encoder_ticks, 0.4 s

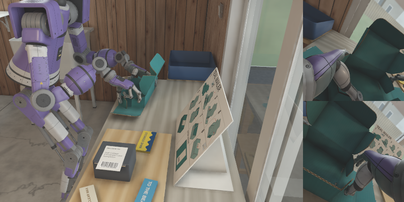R joints 25 27 -33 131 -13 -83 48, 425 -132 52, 19 -3 -98, 97 -13 19, 81, tips 15 -1 124, 24 95 126, 6 95 125, -10 40 66. L joints 15 23 -12 114 47 -40 49, 452 68 55, 15 -87 -46, -97 -23 11, 96, tips 17 37 106, 21 -130 107, 4 -130 109, -12 -131 104. Torso joints 448. Base. Camera 650 -1244 646, -9 88 -47, 99 11 1
2333,2350,1670,3537,1904,1101,2595,81,15,-1,124,24,95,126,6,95,125,-10,40,66,2224,2307,1912,3347,2581,1592,2602,96,17,37,106,21,-130,107,4,-130,109,-12,-131,104,448,0,0,2048

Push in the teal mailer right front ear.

2364,2283,1623,3503,1853,1075,2590,82,15,-2,125,24,96,126,6,95,125,-10,40,66,2219,2311,1900,3327,2596,1631,2564,96,1,34,106,21,-129,108,4,-130,109,-12,-131,104,448,0,0,2048
